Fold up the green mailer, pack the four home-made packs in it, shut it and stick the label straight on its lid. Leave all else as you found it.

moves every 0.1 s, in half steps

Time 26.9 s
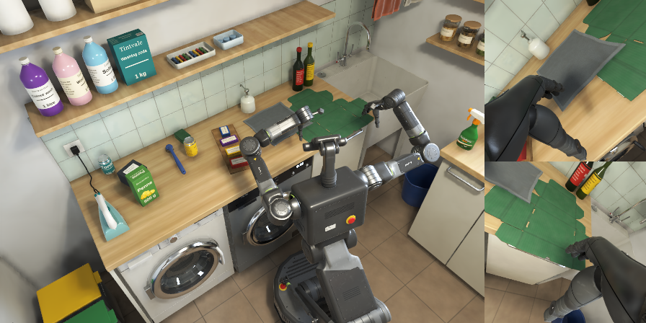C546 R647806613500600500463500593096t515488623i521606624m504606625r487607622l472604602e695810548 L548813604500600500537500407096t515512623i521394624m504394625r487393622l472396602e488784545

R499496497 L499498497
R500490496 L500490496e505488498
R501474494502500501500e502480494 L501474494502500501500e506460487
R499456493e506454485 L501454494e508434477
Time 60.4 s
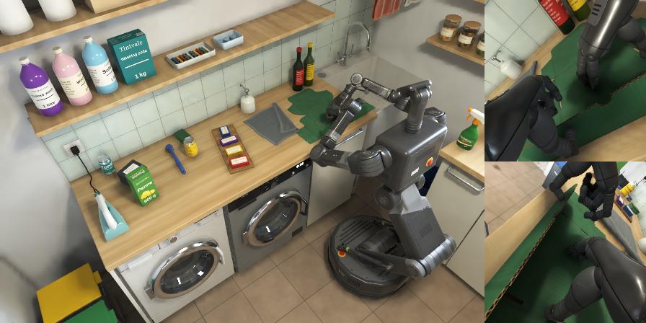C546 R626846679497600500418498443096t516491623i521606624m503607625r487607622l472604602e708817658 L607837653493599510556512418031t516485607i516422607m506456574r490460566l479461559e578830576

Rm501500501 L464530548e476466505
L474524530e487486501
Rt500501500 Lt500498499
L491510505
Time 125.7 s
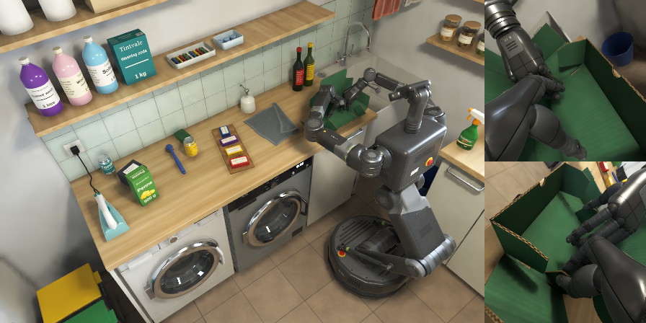C546 R638838687491596528415507447000t517541624i516552626m506545563r490543556l478541551e727811659 L616834666495600505417499445096t515512623i521395624m504402627r488393621l472396602e567791581

L459420469502502494500e467464470
L441442455504504491500m500496499
L426460444506504487500
L418474434506504485500
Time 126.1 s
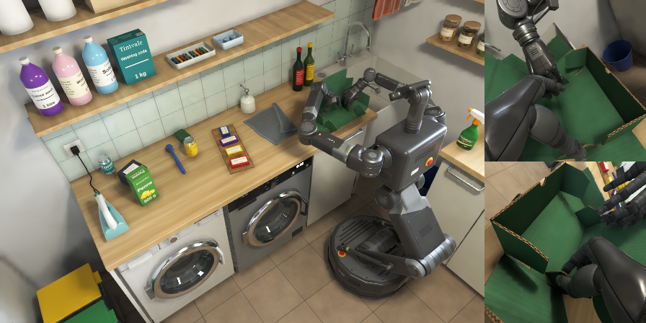C546 R638838687491596528415507447000t517541624i517552626m506545563r490543556l478541551e727811659 L604820657502600509416506446096t515512623i521394624m504394625r488393621l472396602e558788572

Rt500531483i508463477 L432484445505504489500
L463492471501502494500
L491498492
hold
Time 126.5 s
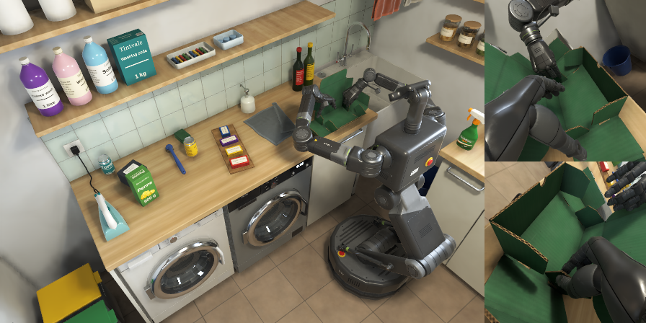C546 R637838687491596528415508447000t517541624i517552626m506545563r490543556l478541551e727811658 L597819651506599510415510448096t515513623i521394624m504394625r488393621l472396602e552790564

hold
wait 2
L500498500
L499500502
hold
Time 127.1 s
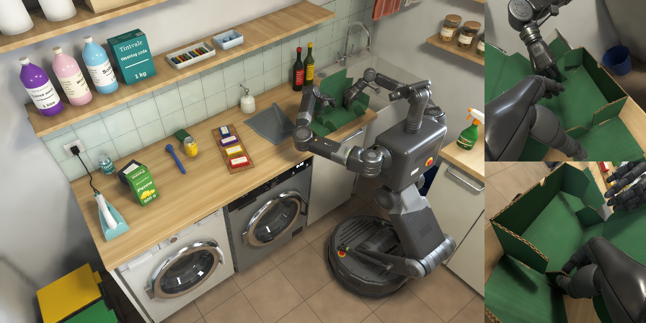C546 R638838687491596528415508447000t517541624i517552626m506545563r490543556l478541551e727811658 L597819651506599510415510448096t515513623i521394624m504394625r488393621l472396602e552790565

hold
hold
Rt499531483
Lt517489503i501493497m500497500
Lt546463498i502483492m500488497r499493498l499498499
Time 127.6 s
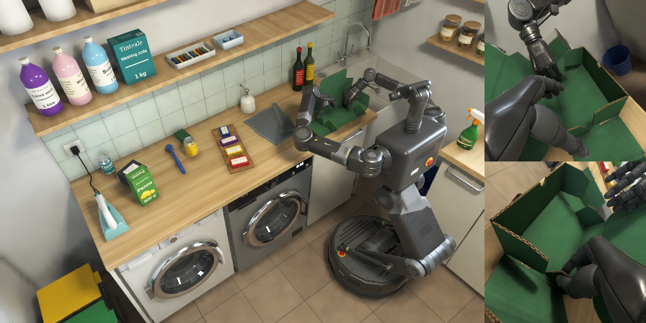C546 R638838687491596528415508447000t516540623i517552626m506545563r490543556l478541551e727811658 L597819652506599510415510448096t526507625i522390622m504392625r487393621l472395602e552790565

Lt558433480i504471481m500472492r498484494l495493495
Lt537414460i504474480m500464484r496472484l491487489
Lt497420455i503483485m501472484r496471480l490486487
Lm501482485
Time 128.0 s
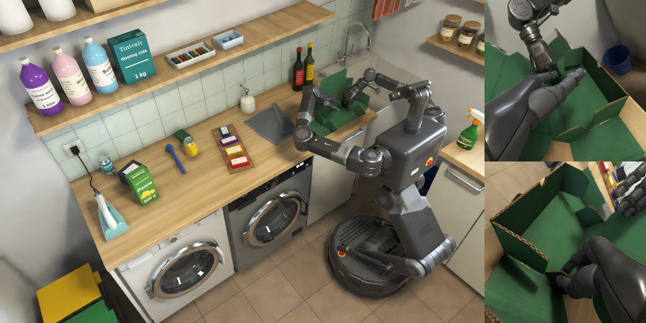C546 R638838687491596528415508447000t516540623i517552626m506545563r490543556l478541551e727811658 L597819652506599510415510448036t571410582i526364605m504353609r483360603l463384593e552790565

Lt483479488m500493494r499495496
Lt492496499i500516509m500507506r500504503
Lt498509510i497565512m500555523r501530518l500505503
Lt494521518i495592480m501600499r505580511l506543515
